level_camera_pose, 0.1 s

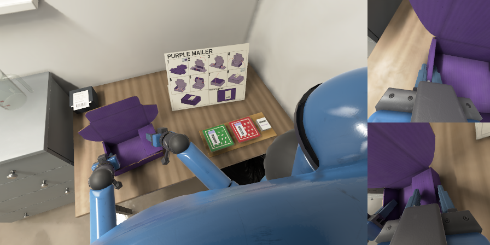R -139 742 362, -55 68 49, 83 40 38, 47. L -342 783 270, -28 74 61, 91 0 42, 13. Base. Camera 1599, 0 86 50, 100 0 0
R465686341445568549583540538047 L415696317472574561591500542013 B500500500

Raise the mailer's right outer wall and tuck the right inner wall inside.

R464686340454571552587527540046 L415696318472574561591500542010
